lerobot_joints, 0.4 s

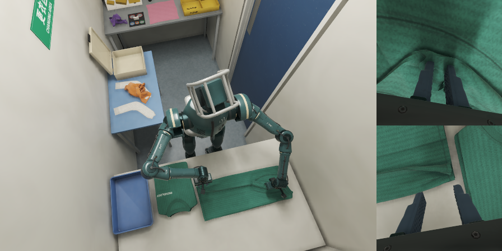R joints 104 34 -117 119 -101 67 -93, 414 -117 203, 20 -1 -98, -1 -100 1, 43. L joints 70 46 -102 63 89 -61 18, 517 373 25, 0 0 -100, 0 -100 0, 18. Torso joints 487. Base. Camera 532 -202 1505, -39 6 -92, 22 97 -3
{"right_j1.pos": 104.3, "right_j2.pos": 34.0, "right_j3.pos": -117.2, "right_j4.pos": 118.7, "right_j5.pos": -101.1, "right_j6.pos": 66.9, "right_j7.pos": -93.3, "right_grip.pos": 39, "left_j1.pos": 70.4, "left_j2.pos": 45.8, "left_j3.pos": -102.2, "left_j4.pos": 62.8, "left_j5.pos": 89.5, "left_j6.pos": -60.7, "left_j7.pos": 18.4, "left_grip.pos": 16, "t1.pos": 487.1, "forward.pos": 0.0, "left.pos": 0.0, "turn_left.pos": 0.0}

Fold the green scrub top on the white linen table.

{"right_j1.pos": 104.7, "right_j2.pos": 33.1, "right_j3.pos": -116.7, "right_j4.pos": 118.9, "right_j5.pos": -101.0, "right_j6.pos": 67.1, "right_j7.pos": -93.9, "right_grip.pos": 39, "left_j1.pos": 76.6, "left_j2.pos": 50.4, "left_j3.pos": -103.1, "left_j4.pos": 71.6, "left_j5.pos": 88.6, "left_j6.pos": -63.6, "left_j7.pos": 22.5, "left_grip.pos": 16, "t1.pos": 484.9, "forward.pos": 0.1, "left.pos": 0.0, "turn_left.pos": 0.0}
